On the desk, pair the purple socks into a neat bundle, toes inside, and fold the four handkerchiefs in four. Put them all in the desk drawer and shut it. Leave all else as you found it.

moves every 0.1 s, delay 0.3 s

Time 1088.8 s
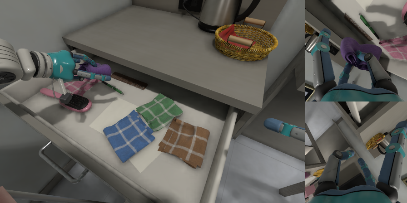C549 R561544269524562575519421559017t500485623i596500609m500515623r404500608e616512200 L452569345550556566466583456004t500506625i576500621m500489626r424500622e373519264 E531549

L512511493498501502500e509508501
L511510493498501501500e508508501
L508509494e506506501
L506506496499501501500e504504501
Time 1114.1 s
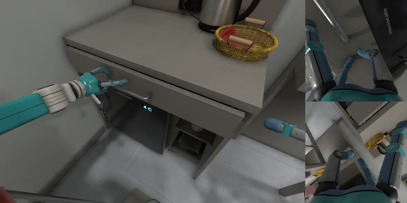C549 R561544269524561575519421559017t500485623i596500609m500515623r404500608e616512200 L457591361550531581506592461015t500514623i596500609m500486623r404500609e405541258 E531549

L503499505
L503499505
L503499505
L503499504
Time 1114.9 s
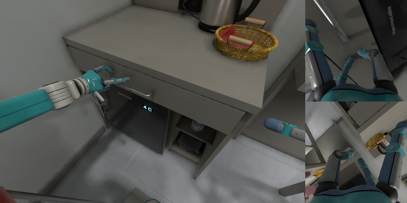C549 R561544269524561575519421559017t500485623i596500609m500515623r404500608e616512200 L459591364550531581506592461014t500514623i596500609m500486624r404500609e407542261 E531549

L502498503
L502498503m500497501
L502499503
L502499503
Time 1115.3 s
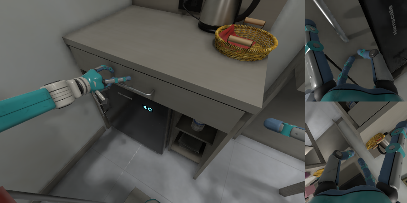C549 R561544269524561575519421559017t500485623i596500609m500515623r404500608e616512200 L460591365550531581506592461014t500514623i596500609m500487623r404500609e407542263 E531549

L502499503
L502499503
L502499503m500496502
L502499503
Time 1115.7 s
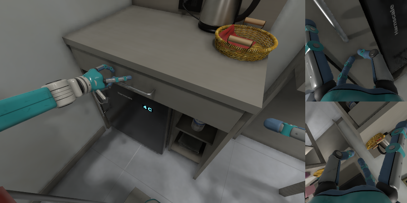C549 R561544269524561575519421559017t500485623i596500609m500515623r404500608e616512200 L460591366550531581506592461013t500514623i596500609m500487623r404500609e407542263 E531549

L503499503
L503499503m500495502
L502499503
L502498503
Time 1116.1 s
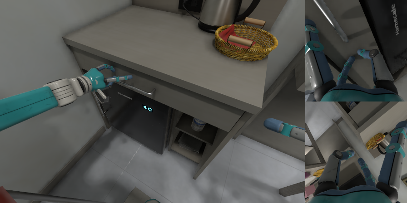C549 R561544269524561575519421559017t500485623i596500609m500515623r404500608e616512200 L461591367550531581506592461014t500514623i596500609m500487623r404500609e408542264 E531549

L502498504
L502498504
L502498503
L503499503m500494503
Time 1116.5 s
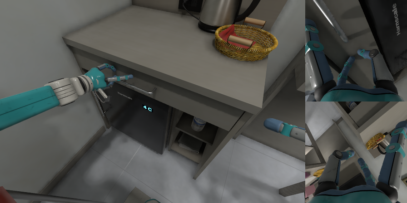C549 R561544269524561575519421559017t500485623i596500609m500515623r404500608e616512200 L462591368550531581506592461014t500514623i596500609m500487623r404500609e408542265 E531549

L503499504
L503499504
L504499505m500492504
L504499505
L500499500m500490505
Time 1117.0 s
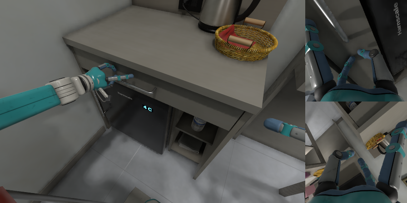C549 R561544269524561575519421559017t500485623i596500609m500515623r404500608e616512200 L462591368550531581506592461012t500514623i596500609m500488622r404500609e409542266 E531549

Lm500489506
Lm500489505
hold
Lm500489505
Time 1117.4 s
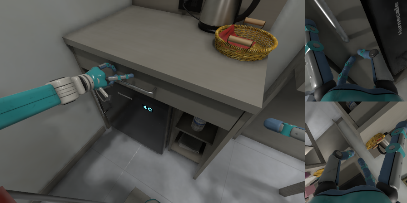C549 R561544269524561575519421559017t500485623i596500609m500515623r404500608e616512200 L462591369550531581506592461012t500514623i596500609m500489622r404500609e409542266 E531549

L501498502
Rt500494500m500506500 L501498501t500505500m500482504
Rt500486500m500514500 L500498499t500514500m500472502
Rt500479500m500522500 L498497496t500521500m500460499
Rt500475500m500526500 L495497492t500525500m500452495
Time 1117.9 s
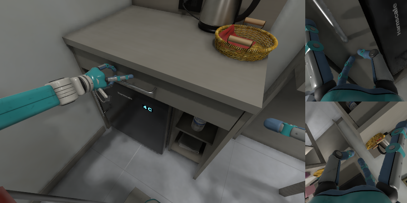C549 R561544269524561575519421559017t500485623i596500609m500515623r404500608e616512200 L462591368550531581506592461013t500514623i596500609m500488623r404500609e408542266 E531549

Rt500481500m500521500 L493497490t500521500m500455492
L492497487m500467491
L492496486
L492495486m500486496
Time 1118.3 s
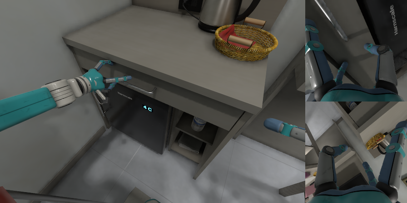C549 R561544269524561575519421559056t500465624i596500609m500534624r404500608e616512200 L460591366550531581506592461062t500534624i596500609m500459623r404500609e407542263 E531549

L491497485m500511504
L490497485499500501500m500521506
L490497485499500502500m500522506
L491497485499501502500
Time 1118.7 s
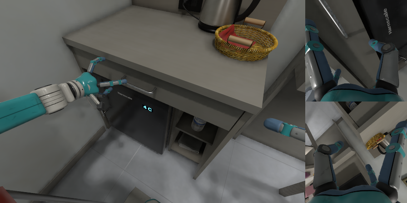C549 R561544269524561575519421559079t500454623i596500609m500546623r404500608e616512200 L456590359550531581506592461104t500547624i596500609m500430617r404500609e404541257 E531549

L492496486499501501500
L491495486499500501500
L491495485499500501500m500502500
L492494486499500502500
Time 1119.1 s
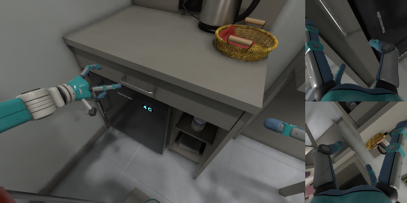C549 R561544269524561575519421559079t500454623i596500609m500546623r404500608e616512200 L452589353550534580503591459083t500547624i596500609m500451623r404500609e398538252 E531549

L492494486499500502500
L491494486499500501500
L491494486499501501500
L492493486499501501500
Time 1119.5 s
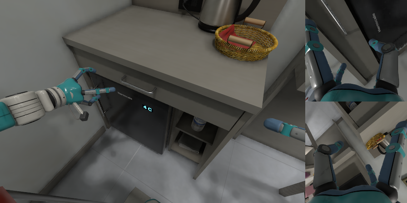C549 R561544269524561575519421559079t500454623i596500609m500546623r404500608e616512200 L448587346549536579501591458081t500547624i596500609m500453623r404500609e392535247 E531549

L492493486499500501500
L491493486499500502500
L492493486499500502500
L493493488499500501500
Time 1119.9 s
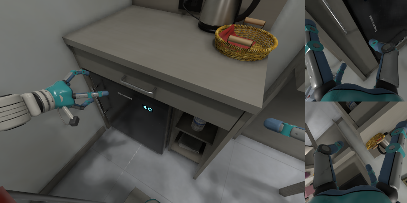C549 R561544269524561575519421559079t500454623i596500609m500546623r404500608e616512200 L445585340549538578499590456080t500547624i596500609m500453623r404500609e387531243 E531549

L493494489499500501500
L494495491
L497496494
L498497497500501500500
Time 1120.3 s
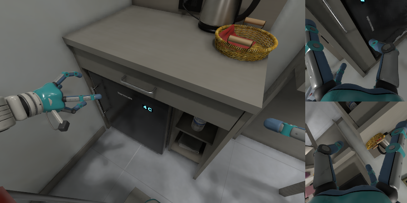C549 R561544269524561575519421559079t500454623i596500609m500546623r404500608e616512200 L441583335548541578497589455080t500547624i596500609m500453623r404500609e383527239 E531549

hold
hold
hold
hold
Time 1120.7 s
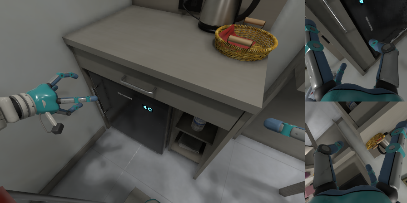C549 R561544269524561575519421559079t500454623i596500609m500546623r404500608e616512200 L440582332548541577496589455080t500547624i596500609m500453623r404500609e380524237 E531549

hold
hold
hold
hold
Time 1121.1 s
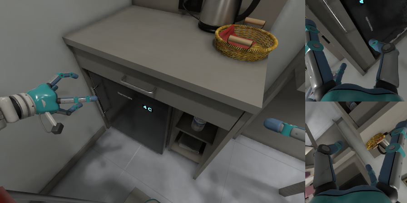C549 R561544269524561575519421559079t500454623i596500609m500546623r404500608e616512200 L440582332549541577496589455080t500547624i596500609m500453623r404500609e380524237 E531549

hold
hold
hold
hold
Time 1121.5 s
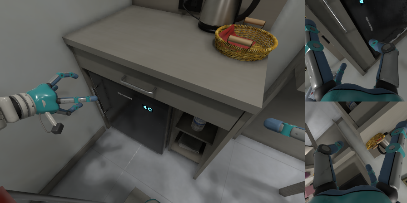C549 R561544269524561575519421559079t500454623i596500609m500546623r404500608e616512200 L440582332549541577496589455080t500547624i596500609m500453623r404500609e380524237 E531549

done
